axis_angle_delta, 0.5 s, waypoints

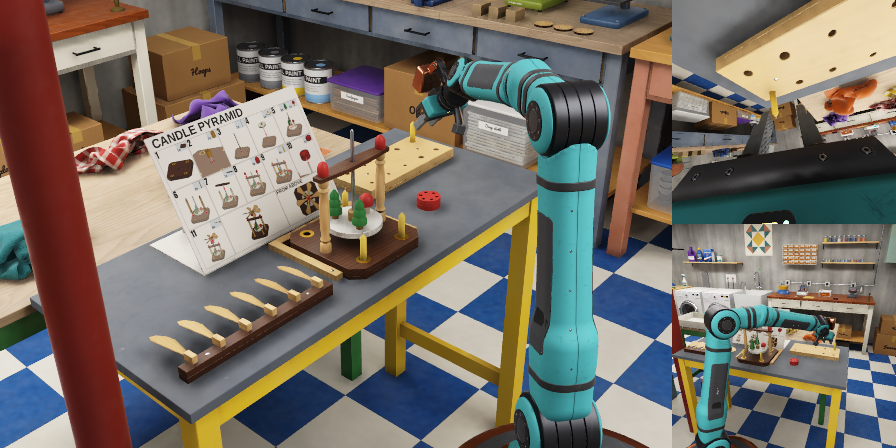R 725 -436 114, 68 -17 -71, 24 97 0, 35. Base. Camera -463 1129 904, 61 -63 -48, -73 -68 -3

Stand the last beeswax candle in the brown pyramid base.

position: 4.1 -4.1 -1.7; rotation: -0.08 -0.63 -0.77 0.6
base: 0.0 0.0 0.0
